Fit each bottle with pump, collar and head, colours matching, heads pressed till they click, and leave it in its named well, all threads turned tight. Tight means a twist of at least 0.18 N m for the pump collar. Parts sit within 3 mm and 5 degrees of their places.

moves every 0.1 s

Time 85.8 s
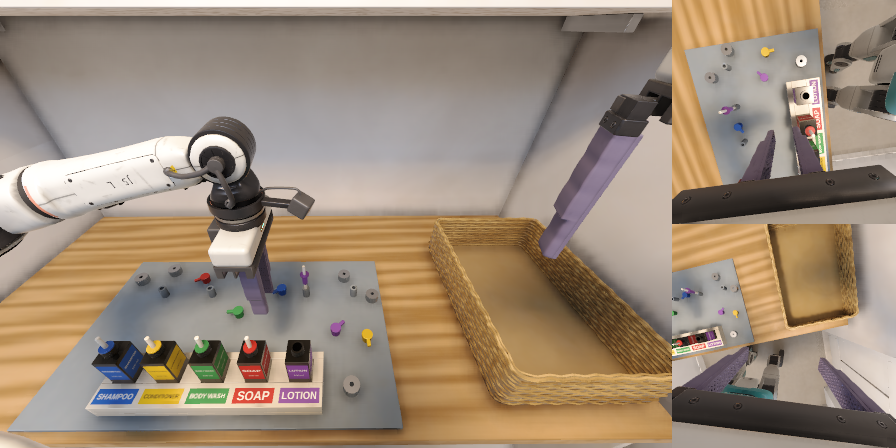C538 R570545293500600500594500466128e609490230 L470595323500600499501499400032e397543307 E520537

L518506551
L518509551
L517512551
L517514549
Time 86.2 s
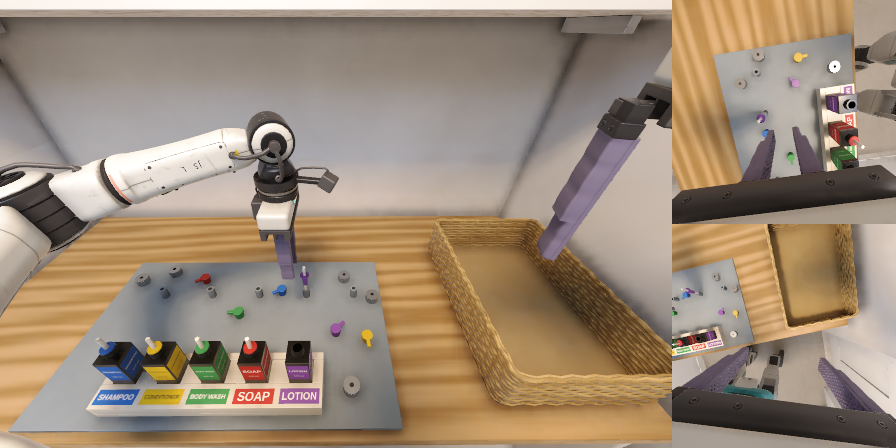C537 R570545293500600500594500466128e610490230 L477600345500600499501499400032e409545314 E520537

L514519542
L511523532
L506519518
L502511506
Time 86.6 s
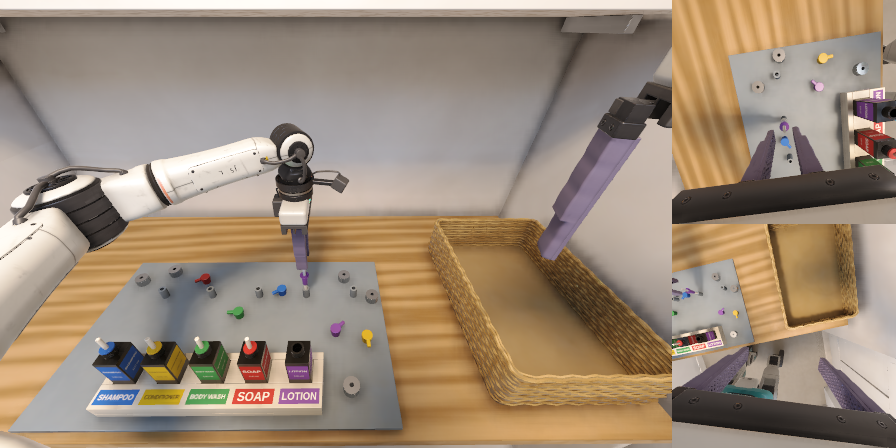C538 R570545293500600500594500466128e610490230 L481608356500600499501499400032e418547317 E520537

L500505500
hold
hold
hold
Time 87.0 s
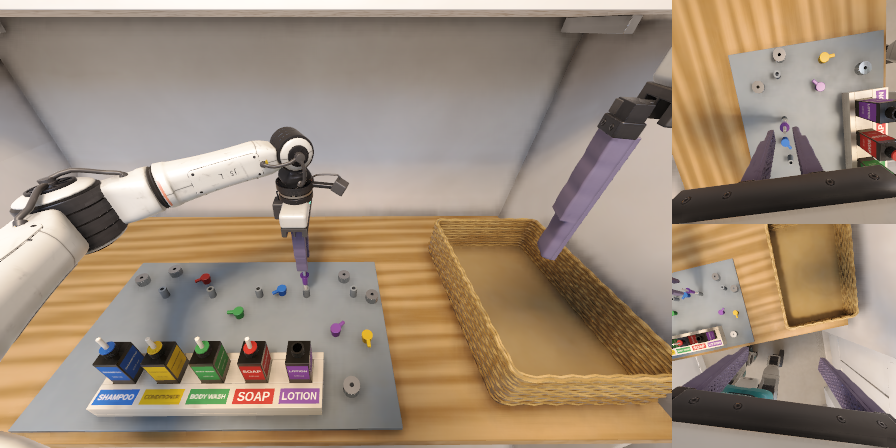C537 R570545293500600500594500466128e610490230 L481609356500600500501500400032e418548317 E520537

L500509500
L500519499
L500521499500500501500
L500517500
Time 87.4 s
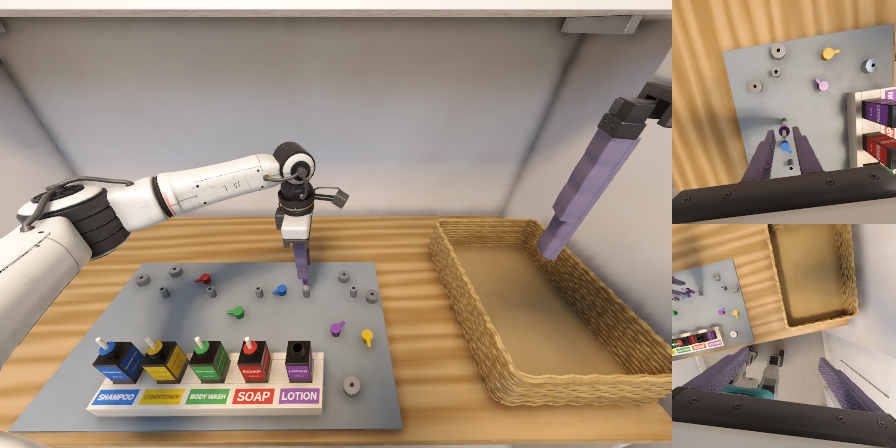C538 R570545293500600500594500466128e610490230 L481616356499600500501500400032e418551317 E520537

L500509500
hold
hold
L500500500500500500468
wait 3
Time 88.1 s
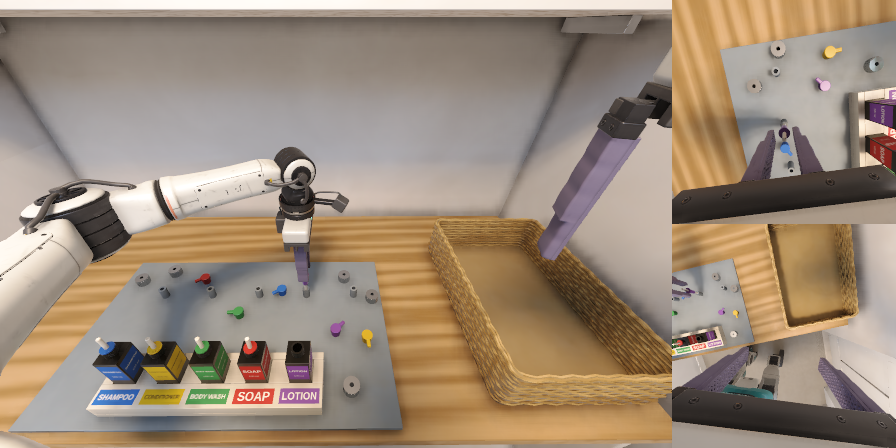C537 R570545293500600500594500466128e610490230 L481617356499600500501500400032e418551317 E520537

hold
hold
hold
hold
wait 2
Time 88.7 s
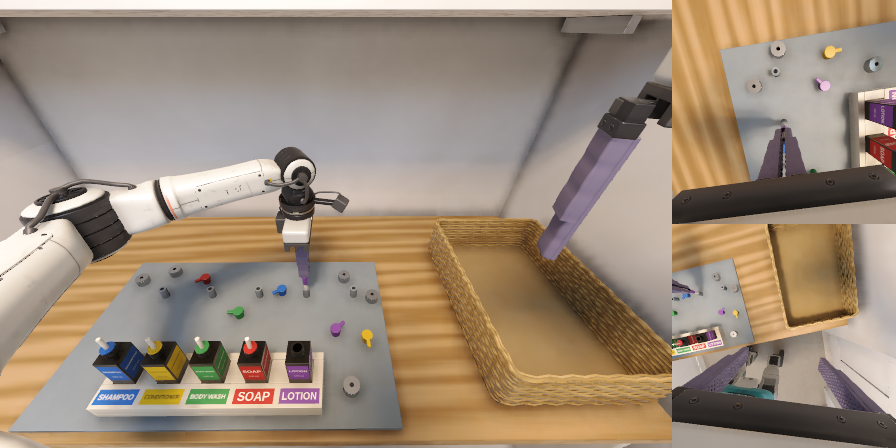C537 R570545293500600500594500466128e610490230 L481617356499600500501500400005e418551317 E520537

L500491500
L500480499
L500467498
L500459493
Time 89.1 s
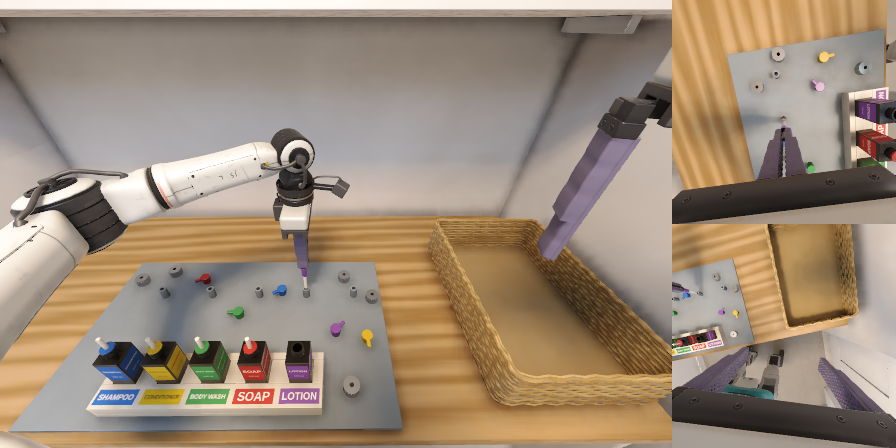C537 R570545293500600500594500466128e610490230 L481606355499600500501500400005e417548317 E520537

L501458480
L502462466
L502468457e489484497
L502474453e489479495
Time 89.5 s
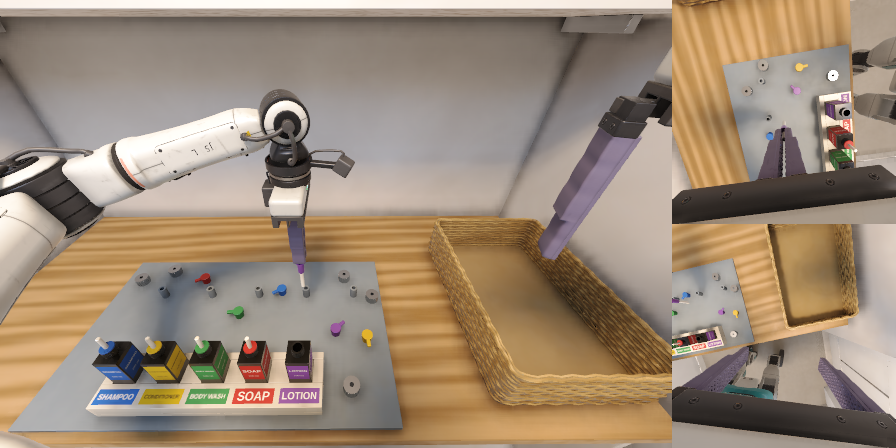C537 R570545293500600500594500466128e610490230 L482591340499600501501501400005e414541316 E520537

L502478450e490483496
L503481448e492481496
L503485447e496481497
L503488448e499487499
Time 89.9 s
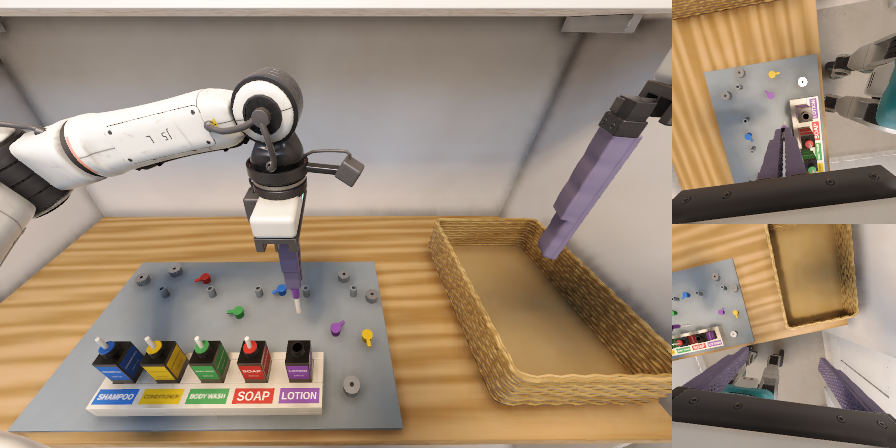C537 R570545293500600500594500466128e610491230 L483583318499600501501501400005e411533315 E520537

L502494456e501492500
L502500467
L501505482
L501506494
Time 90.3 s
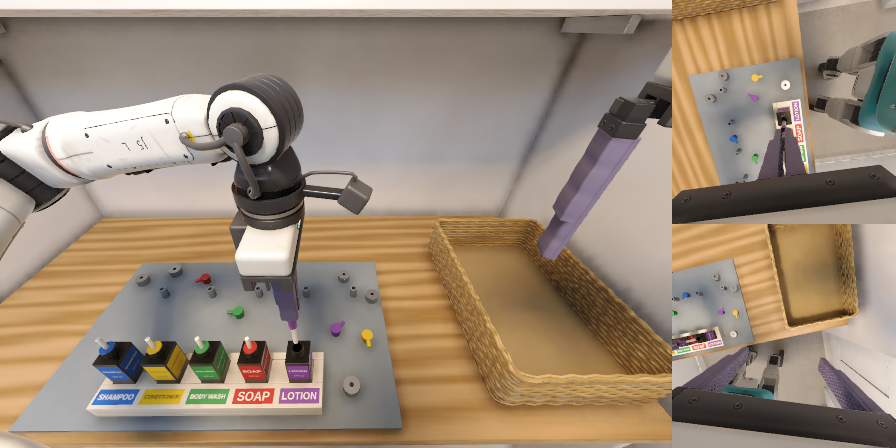C537 R570545293500600500594500466128e610490230 L484583306499600500501501400005e411531315 E520537

L500505499
L500502500
hold
hold
L501507501500500499500
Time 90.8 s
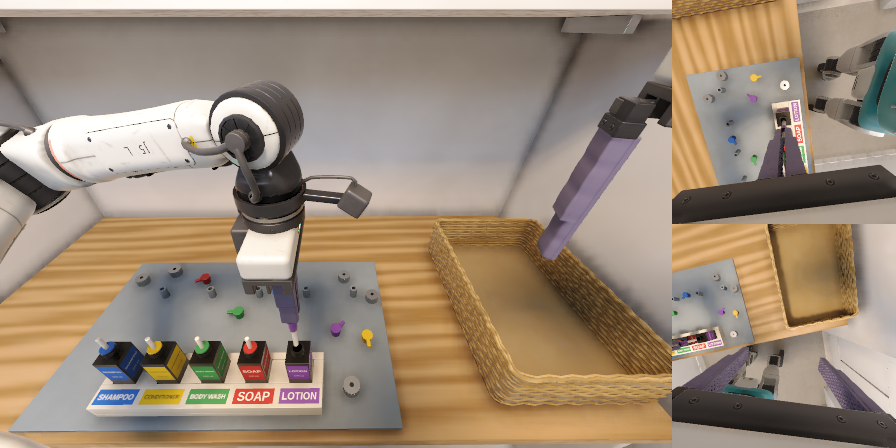C537 R570545293500600500594500466128e610490230 L484584306499600500501500400005e411531315 E520537

L501514501
L500520501
L500524500
L500522500
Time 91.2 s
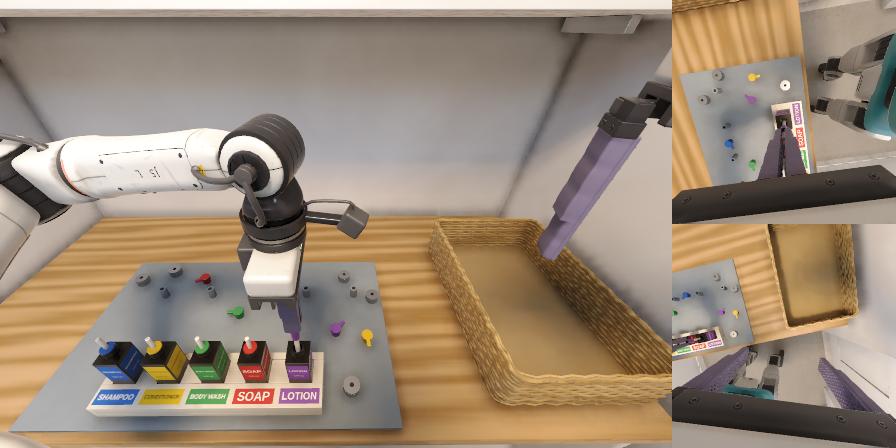C537 R570545293500600500594500466128e610490230 L484592306500600500501500400005e410536315 E520537

L500519500
L500520500
L500523500
L500521500
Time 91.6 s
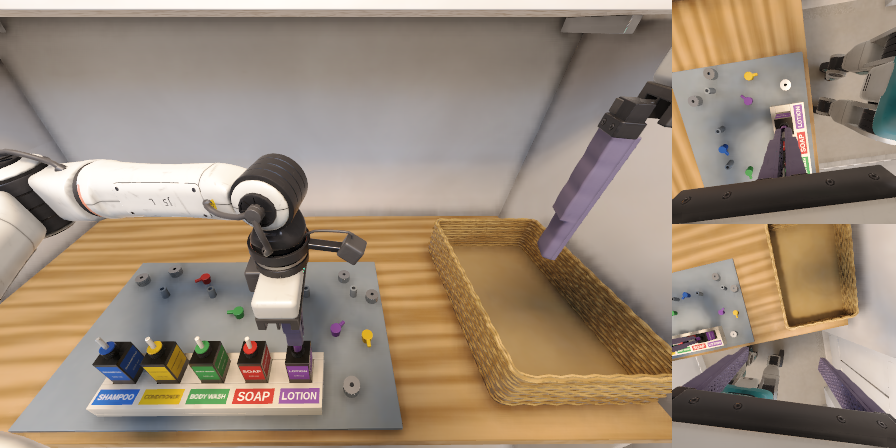C537 R570545293500600500594500466128e610490230 L484602306500600500501500400005e410540315 E520537

L500515500
L500507500
L500502500
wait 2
L500500500500500500540
L500500500500500500540
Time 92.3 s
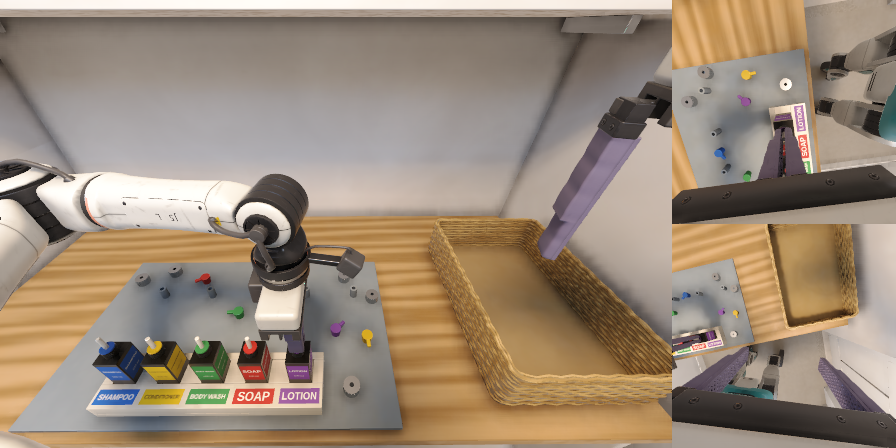C537 R570545293500600500594500466128e610490230 L484606306500600500501500400005e410542314 E520537

L500500500500500500540
L500500500500500500540
L500500500500500500540
L500500500500500500521
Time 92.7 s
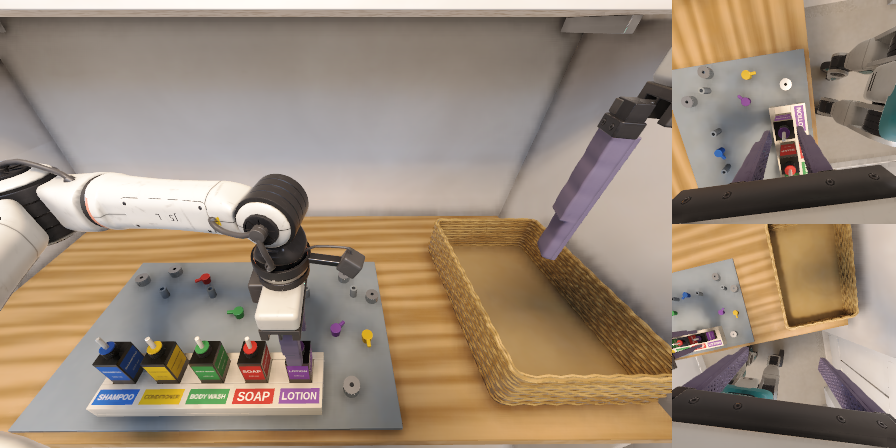C537 R570545293500600500594500466128e610490230 L484606306500600500501500400050e410542314 E520537

hold
hold
L500495500
L500487500
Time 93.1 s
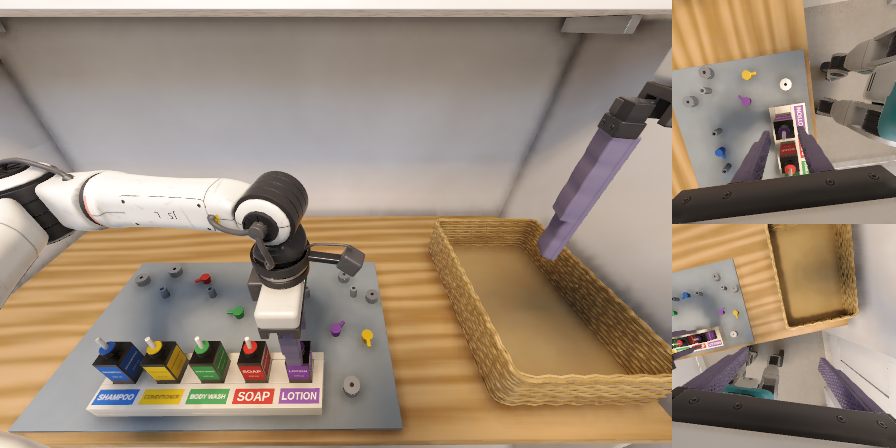C537 R570545293500600500594500466128e610490230 L484604306500600500501500400050e410542314 E520537

L499480500500499500500
L497476502500498500500
L487480507500493500500
L473488515500486500500
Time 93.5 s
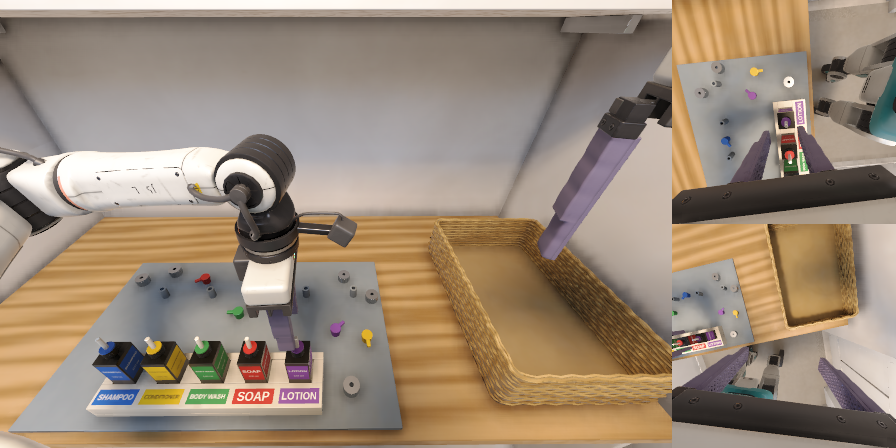C537 R570545293500600500594500466128e609490230 L480595308500600500509500400050e407538313 E520537

L461495520500481500500e462496477
L455499524500479500500
L454502525500478500500
L454504525500478501500
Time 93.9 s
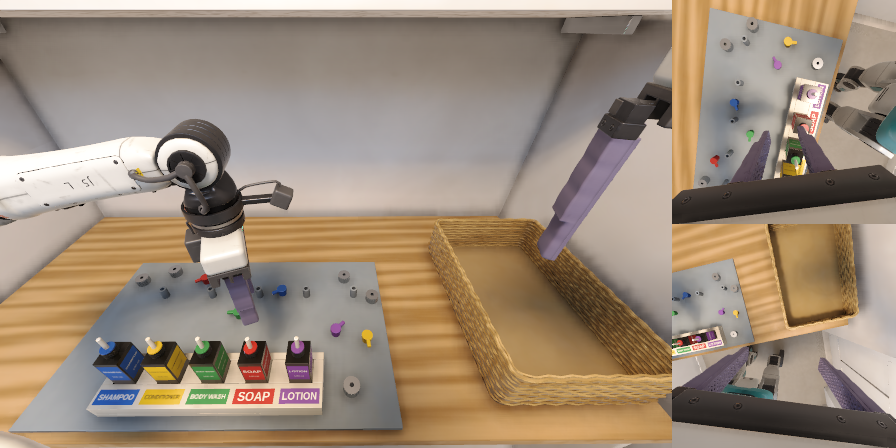C537 R570545293500600500594500466128e610490230 L461595319501600500540500409050e390538301 E520537

L454504525500477501500
L453505525500477501500
L453507525500478501500
L454507525500478501500
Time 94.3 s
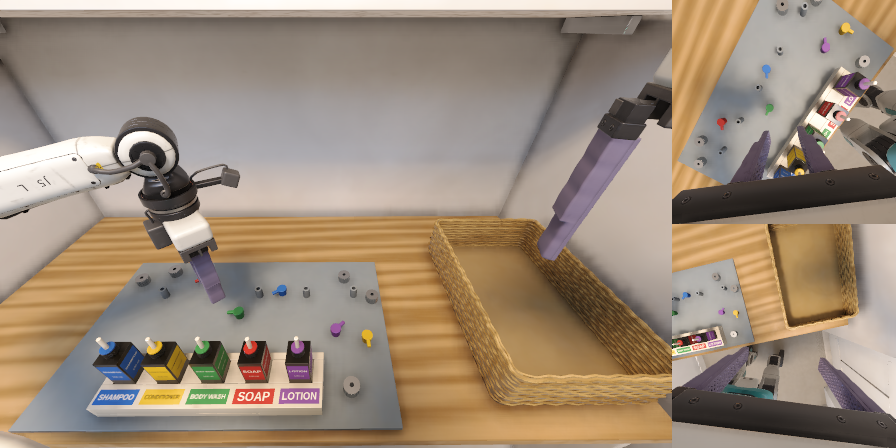C537 R570545293500600500594500466128e610490230 L440598330500600499569499428050e379539289 E520537

L454508525501478500500
L454509525501478500500
L454509525501478501500
L455510524500478501500
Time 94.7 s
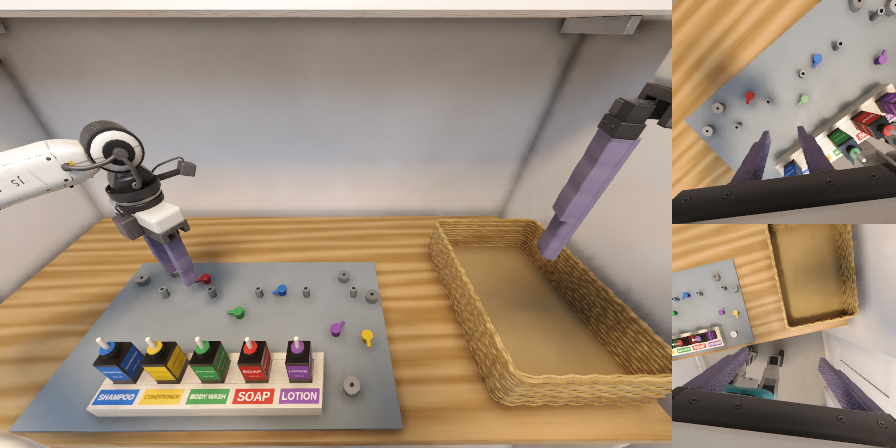C537 R570545293500600500594500466128e610490230 L420602340500600500589499455050e374540281 E520537

L455511525500477501500
L455512525501477501500
L455513524501478501500
L455514524501478500500
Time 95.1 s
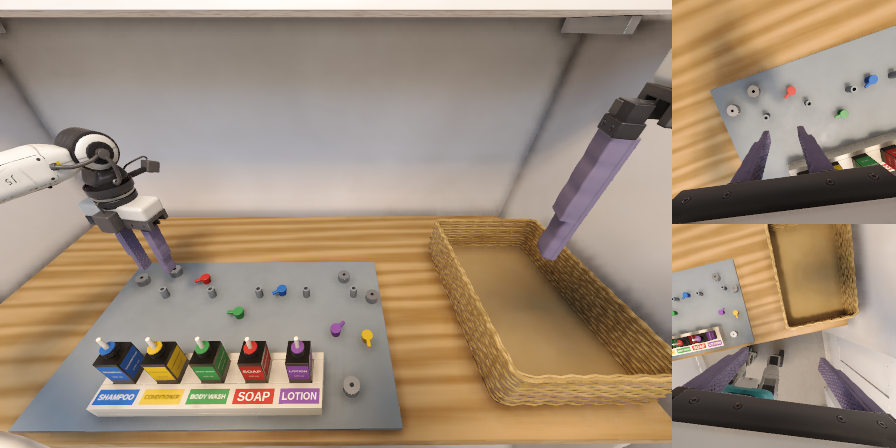C537 R570545293500600500594500466128e610490230 L400607351500600499599500488050e374540280 E520537

L456515524501478500500
L457517524500478501500
L458520524500478501500e509502517
L460524523501478501500
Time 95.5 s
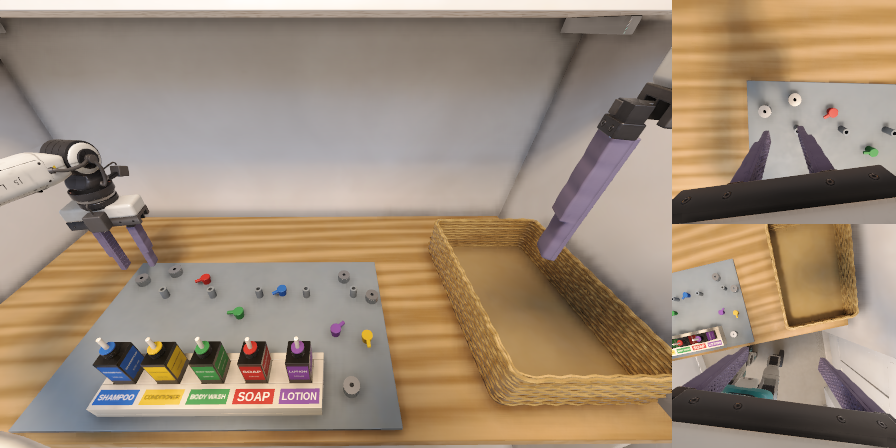C538 R570545293500600500594500466128e610490230 L380615361501600499597499523050e377542286 E520537

L466528520501479501500
L474533515501480501500
L485529510501486501500
L494518505501494501500
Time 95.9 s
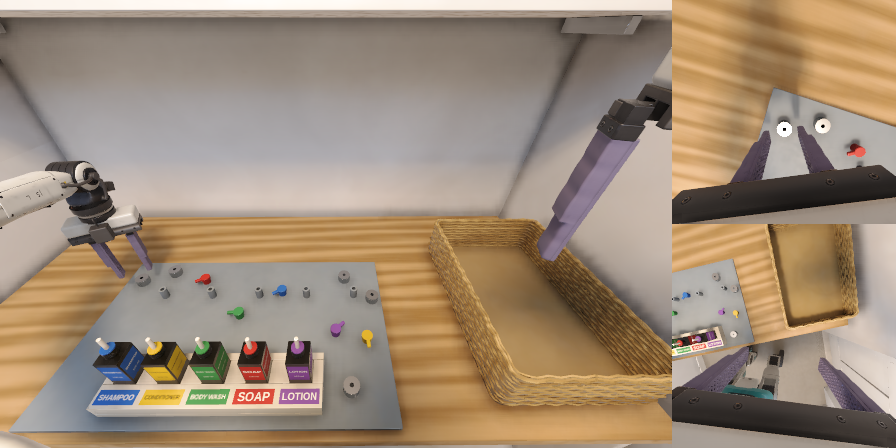C538 R570546293500600500594500466128e610490230 L370628366500600499589500546050e383546293 E520537

L500508502
hold
hold
hold
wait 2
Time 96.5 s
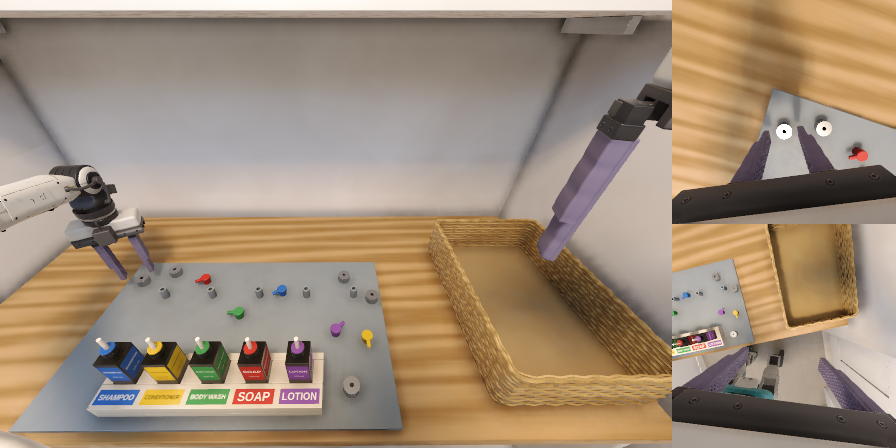C537 R570546293500600500594500466128e610490230 L370629366500600500589500546050e383547294 E520537

L501500501
hold
hold
hold
L500508499
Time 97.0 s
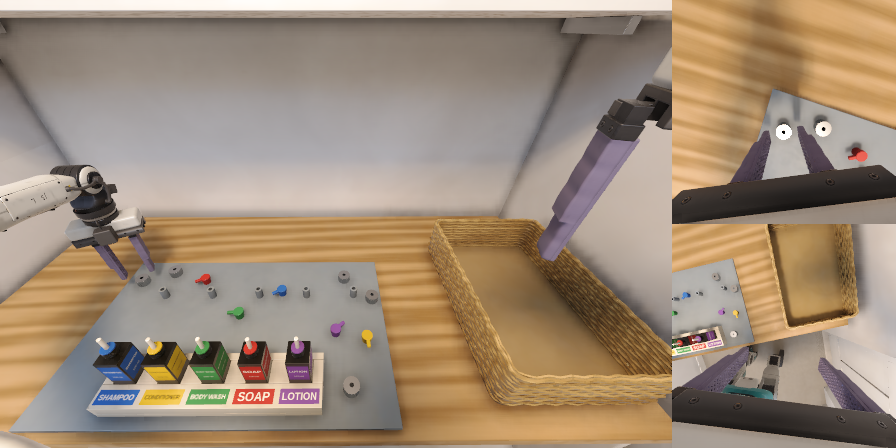C537 R570546293500600500594500466128e610490230 L371629367500600500589500546050e383547294 E520537

L500517498
L500520499
L501517500
L500510500
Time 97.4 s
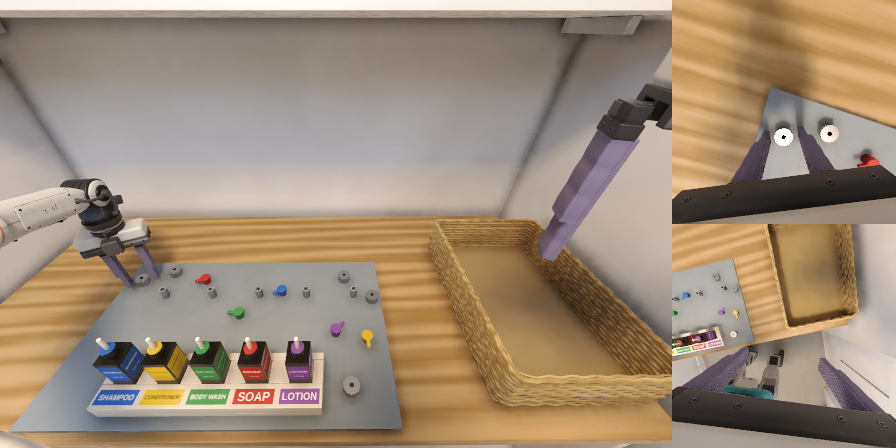C538 R570546293500600500594500466128e610490230 L371637366500600500589500546050e384549295 E520537

hold
hold
L500499500500500500471
hold
L500500500
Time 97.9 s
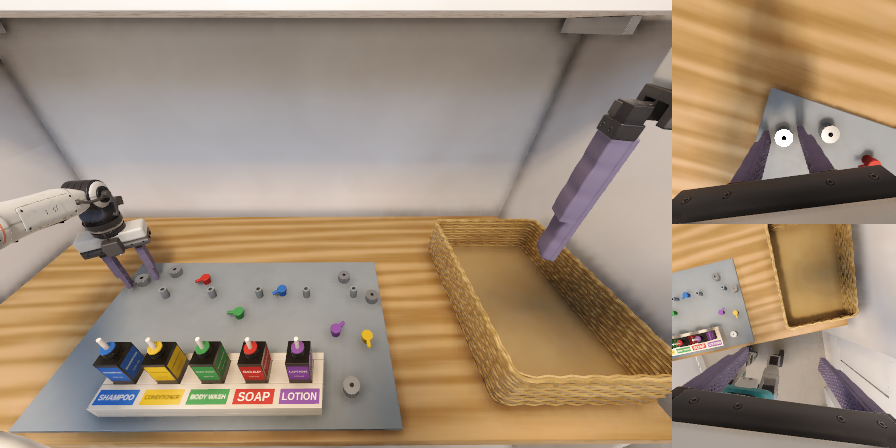C537 R570546293500600500594500466128e610490230 L371637366500600500589500546050e385550295 E520537

hold
hold
hold
hold
hold
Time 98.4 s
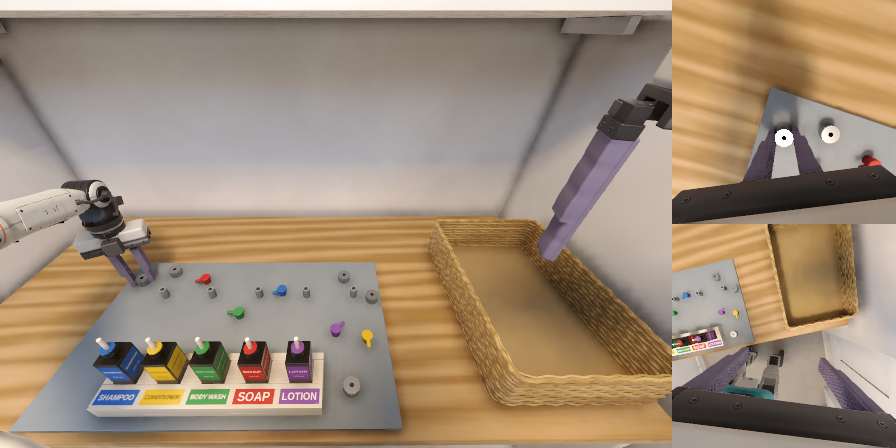C537 R570546293500600500594500466128e610490230 L371637366500600500589500546029e385550295 E520537

L501492499500497500500
L502482497500494500500
L504470491500488500500
L509462483500482499500
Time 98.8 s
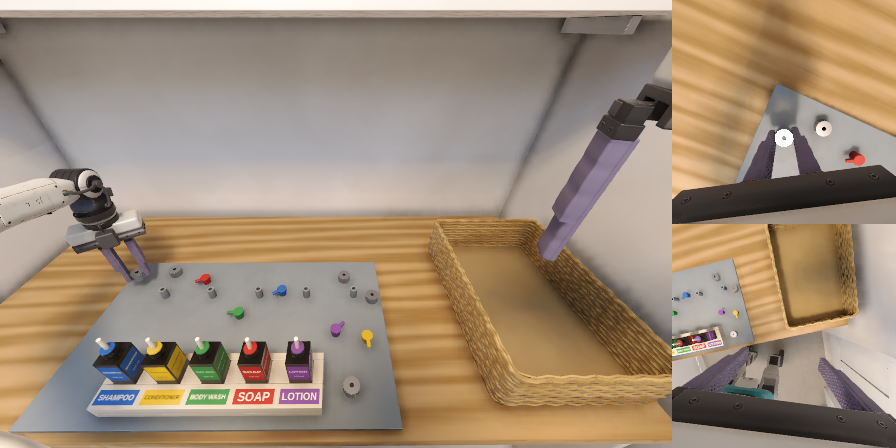C538 R570546293500600500594500466128e610490230 L372628364500600501582500558029e381546291 E520537

L514462475500479499500
L517465469499478500500
L519468465499478499500
L520472463499478499500
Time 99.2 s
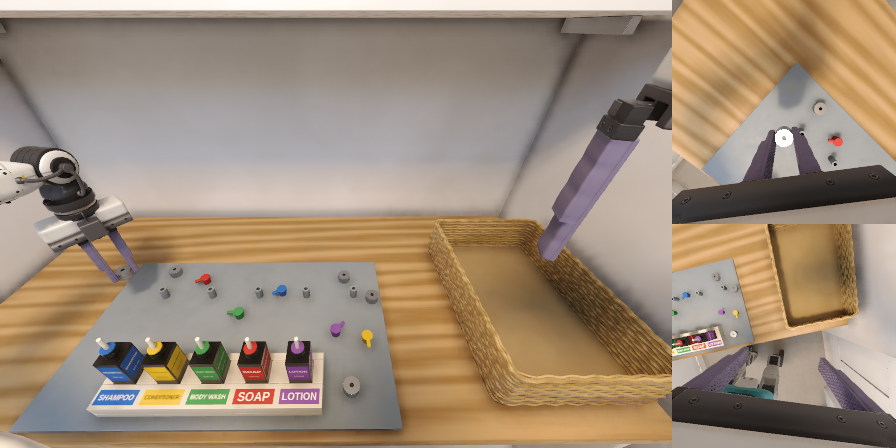C538 R570546293500600500594500466128e610490230 L380612350499600501558499581029e372540276 E520537

L522474461499477499500
L523477460498477499500e489497470
L523479460499478499500e491500471
L523480459499478499500e492501471
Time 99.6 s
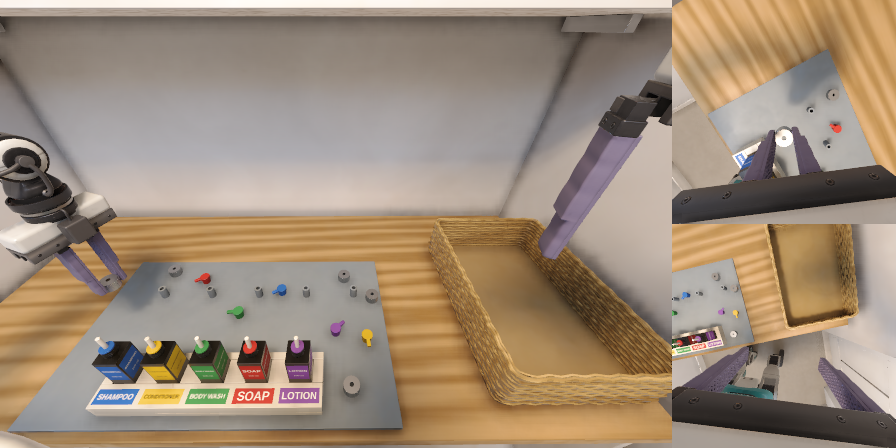C538 R570545293500600500594500466128e610490230 L389602333499600501528499596029e367538262 E520537

L523482458499478499500
L524484457498478499500
L524486457498478499500
L523489458499479499500
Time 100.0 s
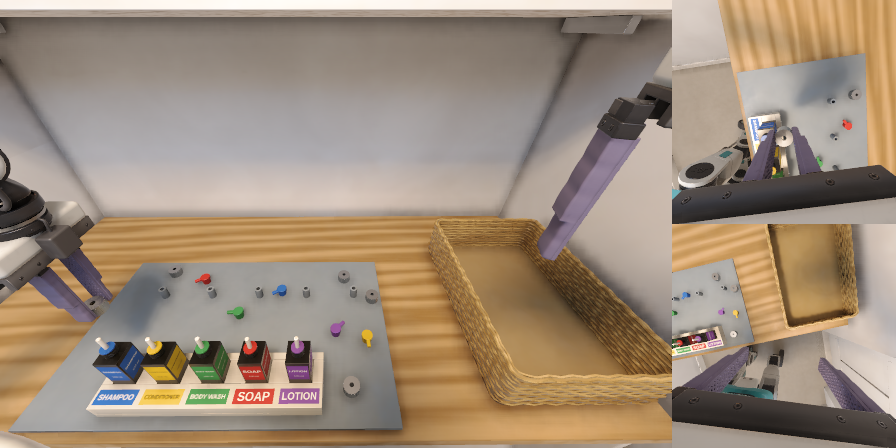C538 R570545293500600500594500466128e610490230 L400595314499600501494499600029e365538249 E520537

L520494465499482499500
L514500475499487499500
L508505487499493499500e500503493
L503507496
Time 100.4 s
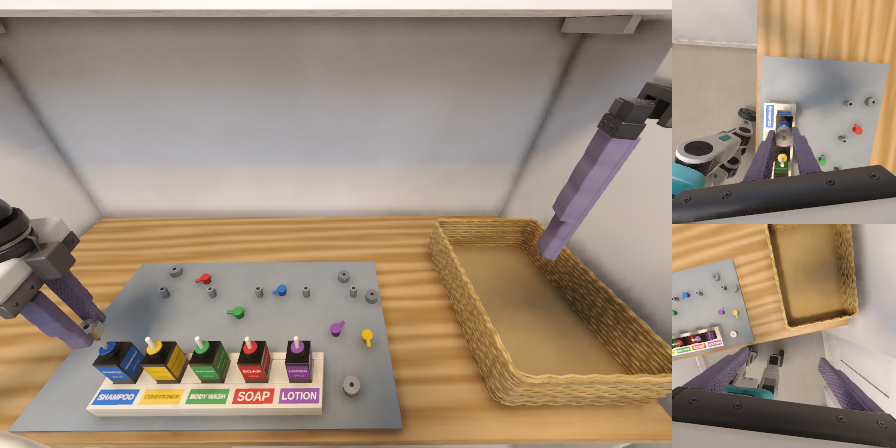C537 R570545293500600500594500466128e610490230 L405595305499600500478499598029e365538242 E520537

L500504500499500499500
hold
hold
L499506501
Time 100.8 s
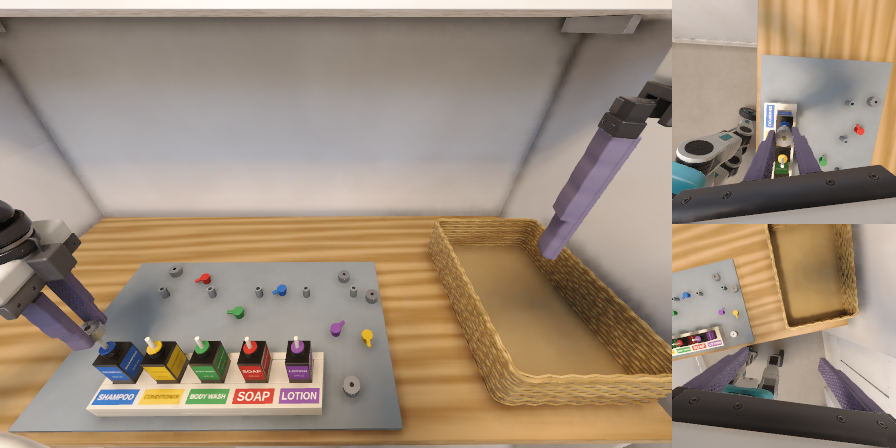C537 R570545293500600500594500466128e610490230 L405596305500600500478500598029e365538242 E520537

L499512501501500501500
L499514500
L500514500
L500511500
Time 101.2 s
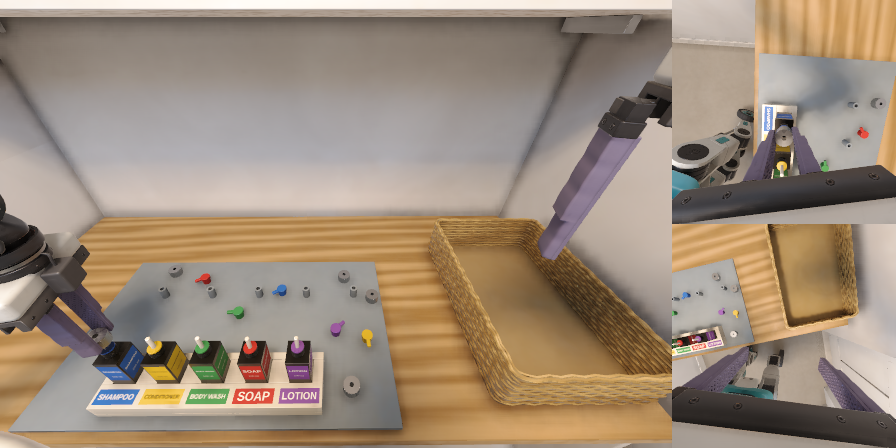C537 R570545293500600500594500466128e610490230 L404602305499600500478499598029e365538241 E520537

L500508500
L500504500
hold
L500500500
hold
L500501500
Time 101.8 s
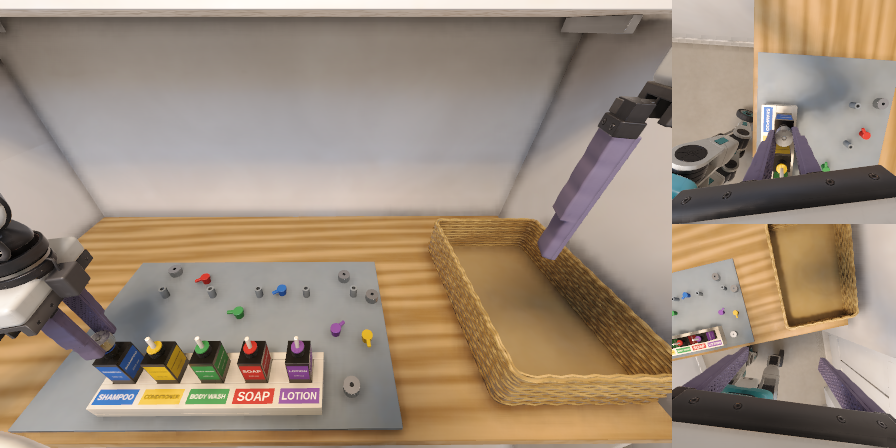C537 R570545293500600500594500466128e610490230 L404604305499600501478499598029e365537241 E520537

L500505500
L500509500
L500510500
L500510500500504500500
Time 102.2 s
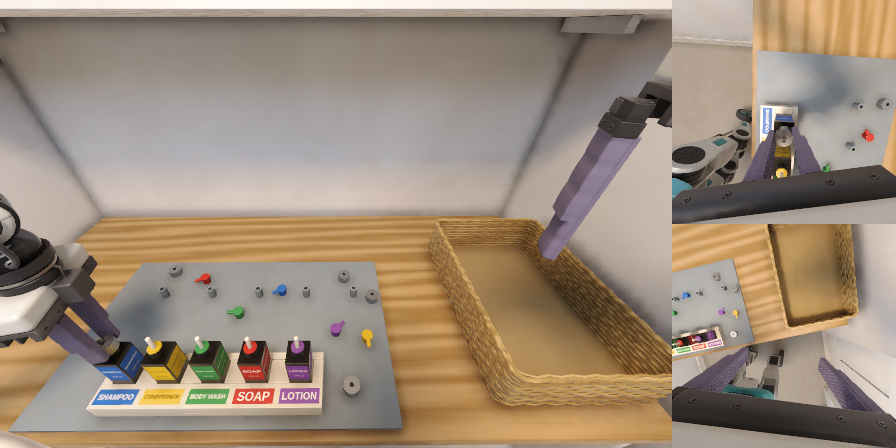C537 R570545293500600500594500466128e610490230 L404608305499600500479499598029e365537241 E520537

L500506500500522500500e500501500
L500502501500542500500e500503501
L500501501500552500500
L500501501500554500500
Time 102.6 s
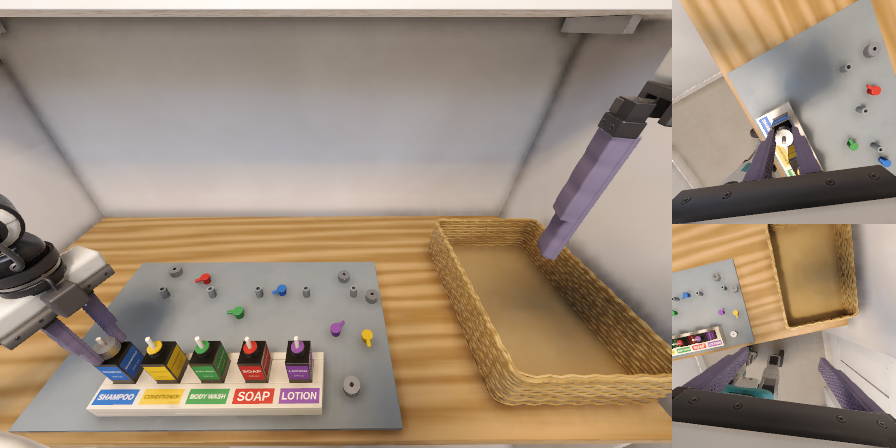C537 R570545293500600500594500466128e610490230 L404609305500600500540500592029e365537242 E520537

L501501501501554500500e500501499
L501501500501554499500
L501501500500553499500
L501501501500553500500e499501499
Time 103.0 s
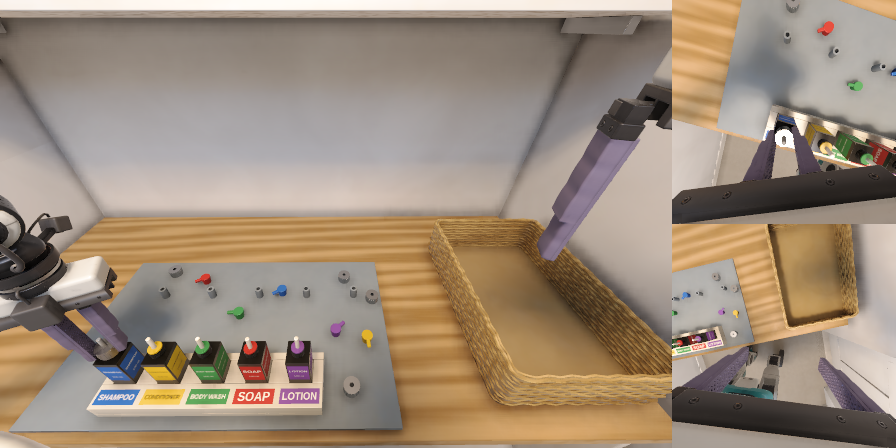C537 R570546293500600500594500466128e610490230 L404609305500600500594500534029e365537241 E520537

L501501500500554500500
L501501500500554499500
L501501500500553499500e500501500
L501501500500553500500
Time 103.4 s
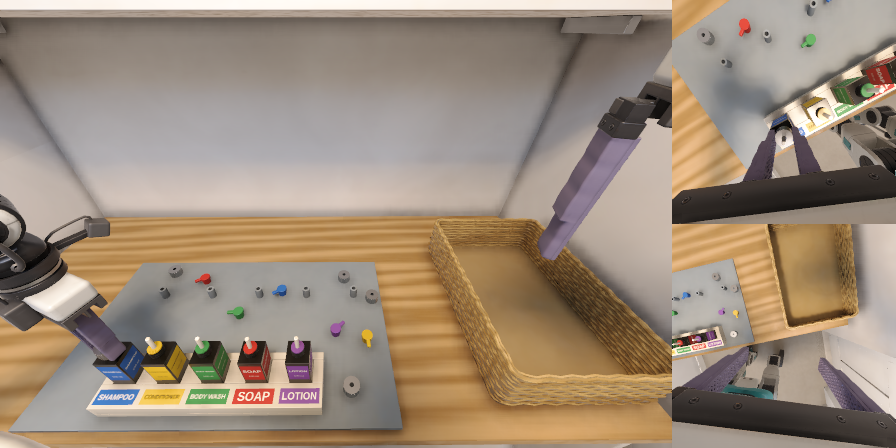C537 R570545293500600500594500466128e610490230 L405609305500600500590500455029e365537242 E520537

L501501500500554500500
L501501500500554499500e500502500
L500501500500553499500
L500501499500553500500
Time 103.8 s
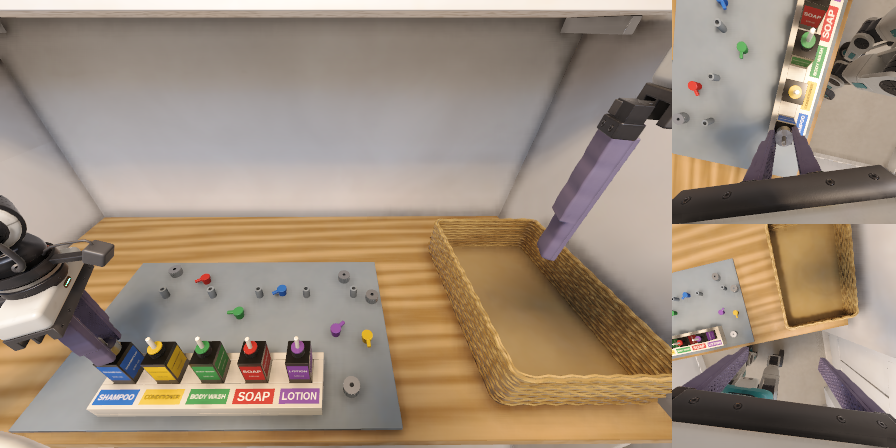C537 R570545293500600500594500466128e610490230 L405609305500600500529500404029e365537242 E520537

L500501499500553500500e501500502
L500501500500554500500
L500501500500554500500
L500501500500553500500e500501501
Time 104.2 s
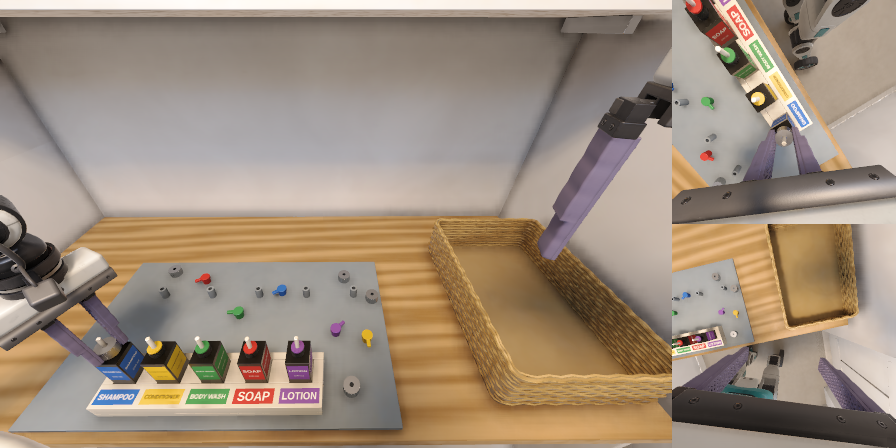C537 R570545293500600500594500466128e610490230 L405609305500600500451500413029e365537242 E520537

L500501500500553500500
L500501500500554500500
L500501500500554500500e500500500
L500501500500553500500
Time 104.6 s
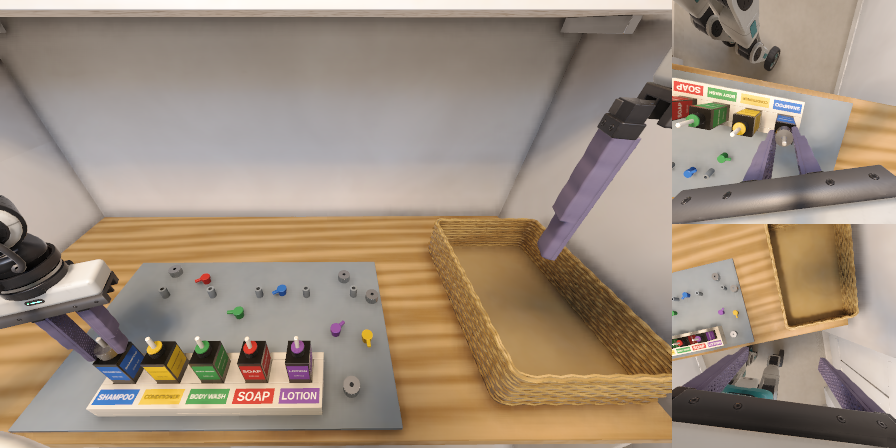C537 R570545293500600500594500466128e610490230 L405609305500600500403500476029e365537242 E520537

L500501500500553500500e500501500
L500501500500550500500
L500501500500531500500
L500501500500511500500
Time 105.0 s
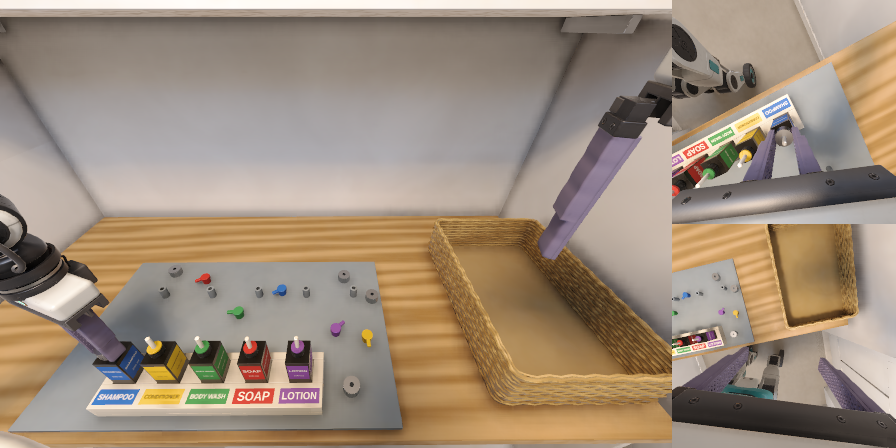C537 R570545293500600500594500466128e610490230 L404609305499600500405499533029e365536242 E520537

hold
hold
L500501500500499500513
hold
hold
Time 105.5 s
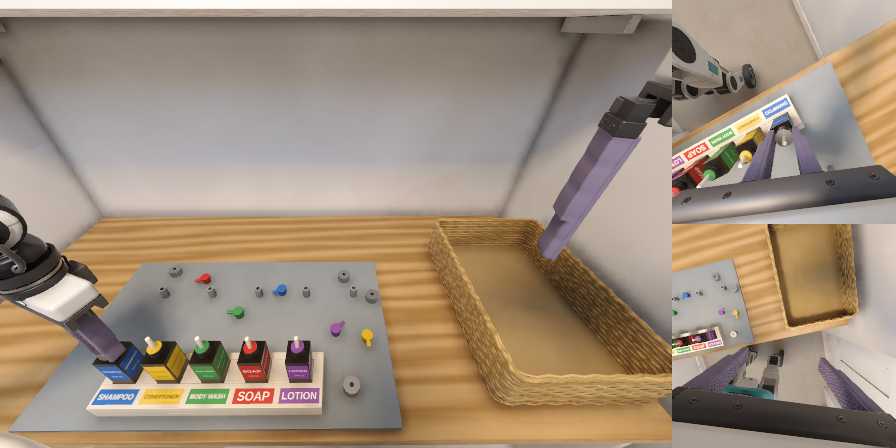C537 R570545293500600500594500466128e610490230 L404609305499600500406500533041e365536242 E520537

hold
L500500500500496500500
L500500501500478500500e499503499
L500500501500459500500
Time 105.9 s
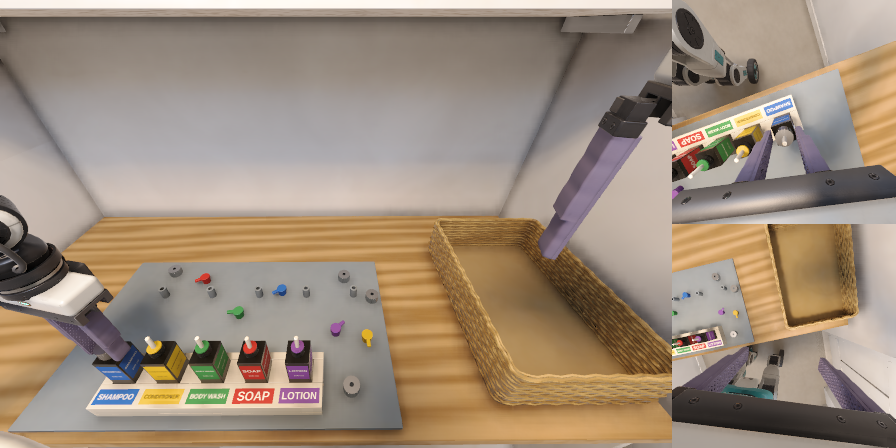C537 R570545293500600500594500466128e610490230 L405609305500600500401500511042e365537242 E520537

L500500501500450500500
L500500500500448500500e500502501
L500500500500448500500
L500500500500448500500
